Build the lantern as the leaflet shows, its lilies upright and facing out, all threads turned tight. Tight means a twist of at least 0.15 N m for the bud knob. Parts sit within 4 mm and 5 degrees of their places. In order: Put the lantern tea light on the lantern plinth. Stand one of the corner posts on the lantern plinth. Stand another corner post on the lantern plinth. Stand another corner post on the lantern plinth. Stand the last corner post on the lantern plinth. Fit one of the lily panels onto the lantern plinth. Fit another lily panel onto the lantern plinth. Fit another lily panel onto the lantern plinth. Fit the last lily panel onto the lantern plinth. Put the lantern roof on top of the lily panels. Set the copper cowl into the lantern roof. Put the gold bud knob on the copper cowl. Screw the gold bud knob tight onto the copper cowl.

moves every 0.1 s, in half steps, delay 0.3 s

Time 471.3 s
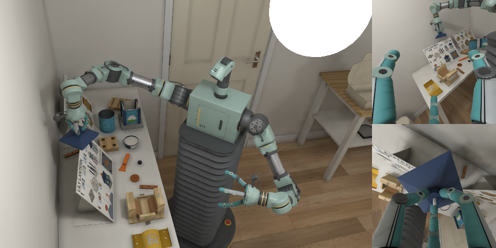C539 R402771561500600500484500599025t500481646i518511646m482511647e434724618 L570773483405507530528478593142t500582647i571459647m429459647e660810513

B497505477
B498502489
B501500492
B505498485
B508497472
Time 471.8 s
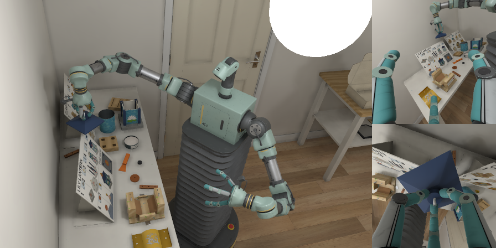C539 R403770585500600500498500600025t500481646i518511646m482511647e444723640 L558773484410507543541478589142t500582647i571459647m429459647e651810500

B511496459
B514495448
B516493438
B518492431
B519491426
